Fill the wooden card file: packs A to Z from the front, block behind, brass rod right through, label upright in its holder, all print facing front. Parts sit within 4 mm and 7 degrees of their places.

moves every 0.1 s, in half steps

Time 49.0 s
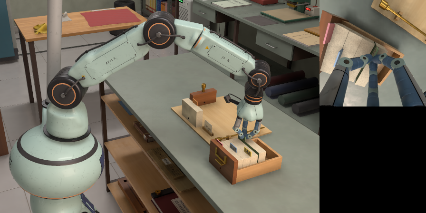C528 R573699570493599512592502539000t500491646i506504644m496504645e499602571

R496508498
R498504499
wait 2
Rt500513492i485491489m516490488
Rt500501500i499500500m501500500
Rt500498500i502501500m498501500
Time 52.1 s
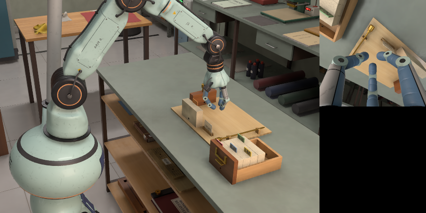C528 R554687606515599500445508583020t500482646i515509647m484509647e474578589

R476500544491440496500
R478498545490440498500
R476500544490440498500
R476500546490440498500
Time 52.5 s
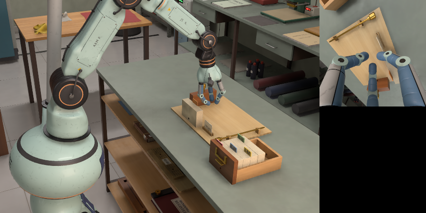C528 R549687615517599500414515549020t500482646i515509647m484509647e470576592

R476500544490440498500
R478498545487440499500
R478498545487440499500
R476500546487440499500
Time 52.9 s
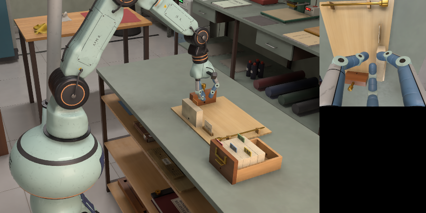C528 R544686625518598499402518504020t500482646i515509647m484509647e468575596

R475504548487442499500
R472512555487448499500
R469520556489456500500
R475524548494474499500
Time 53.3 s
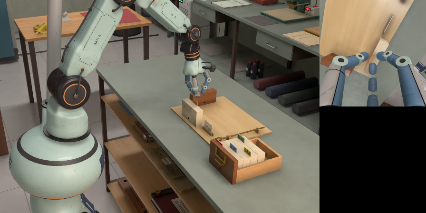C528 R537689637519598497408517464020t500482646i515509647m484509647e467576601

R483522534
R491512516502498501500
hold
R501500498
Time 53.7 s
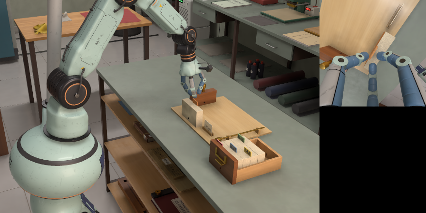C528 R535692641519598498410517460020t500482646i515509647m484509647e467577603

hold
R500504500
R501518503
R502534501t500505500i495497500m505497500
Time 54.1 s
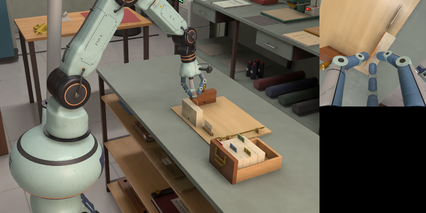C528 R535693641519598498410517460020t500482646i515509647m484509647e468578604

R502538501
R500532500m505497500
R500518500t500505500i495497499m505497499
Ri495497500m505497500
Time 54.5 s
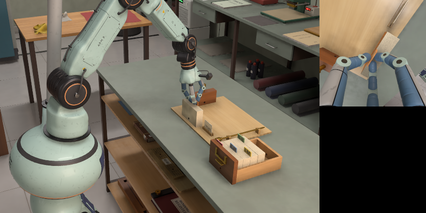C528 R535700641519598498410517460008t500487646i510506647m490506647e471580606

Rt500505500m505497500
Rt500499500i500499500m505497500
Rt500502499i498498498m503498498
Rt500513492i485490489m514490489
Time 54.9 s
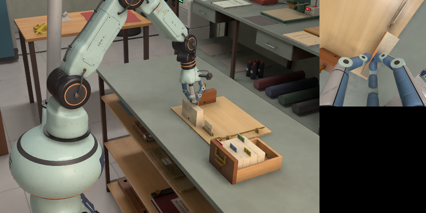C528 R535700641519598498410517460004t500488647i508505647m493505648e471580606

Rt500523486i473484479m525484478
Rt500528481i469482471m530482471
R500496500499500502500t500527482i470482472m529482472
R500480500497500507500
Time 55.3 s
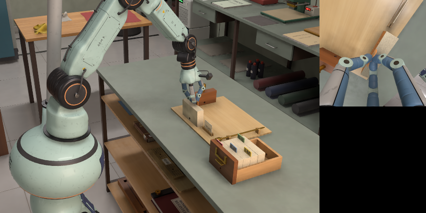C528 R535700641519598498410516460000t500491646i505504645m495504645e471580606

R502462501494500513500t500525483i471482473
R502440501495500511500
R500418500497500507500
R500402500498500506500
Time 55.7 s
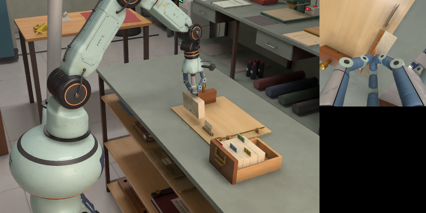C528 R535687641511599495409508460000t500491646i505504645m495504645e468578604

R502396496498504506500
R511406485498520506500
R521428472500538504500
R528462460504554502500
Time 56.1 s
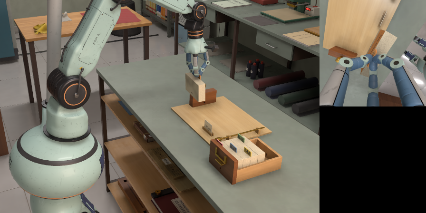C528 R537668638507599493404505473000t500491646i505504645m495504645e464574600

R532488453505562498500
R533500449505566498500
R533502449505564498500
R532502451505564498500
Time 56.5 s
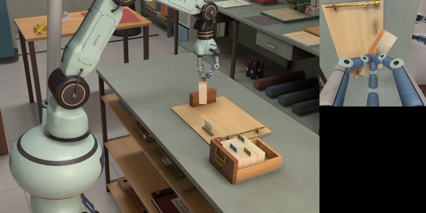C528 R544667627505600494403506522000t500491646i505504645m495504645e467575596

R532502451506566496500
R532502451504564495500
R532502451503564497500
R532502451505566498500
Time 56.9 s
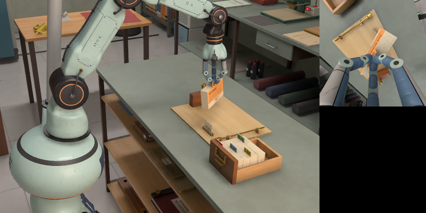C528 R552667617505600495425507566000t500491646i505504645m495504645e471577593

R532502451505566498500
R532502451505564498500
R532502451505564498500
R533502449505564498500
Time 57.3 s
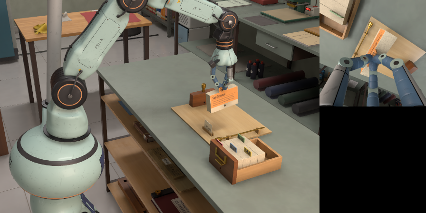C528 R559668606504600497466504594000t500491646i505504645m495504645e476579590

R533502449503564497500
R532502451505564498500
R532502453505564498500
R532502451504566500500
